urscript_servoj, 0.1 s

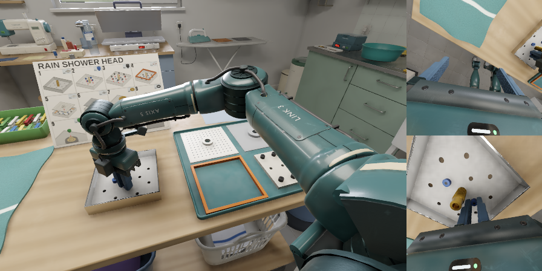R joints 94 20 -103 82 -84 80 -60, 508 -69 29, 0 0 -100, -86 -51 0, 13. L joints 119 44 -98 87 -70 103 -136, 481 244 253, 0 0 -100, 0 -100 0, 110. Torso joints 379. Base. Head -35 36. Camera 101 -50 442, 67 -46 -59, -57 -82 0
servoj([1.6444, 0.3492, -1.7945, 1.4287, -1.4725, 1.3887, -1.0388]) # right
rq_move(224) # right
servoj([2.0825, 0.7716, -1.7188, 1.5186, -1.2148, 1.8002, -2.3793]) # left
rq_move(0) # left
set_torso([0.379])
set_base([0.000, 0.000, 0.0000])
set_head([-0.6025, 0.6263])

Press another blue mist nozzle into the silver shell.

servoj([1.6250, 0.3481, -1.8039, 1.4230, -1.4861, 1.3700, -1.0418]) # right
rq_move(254) # right
servoj([2.0802, 0.7687, -1.7197, 1.5127, -1.2155, 1.7998, -2.3827]) # left
set_base([0.000, 0.000, 0.0001])
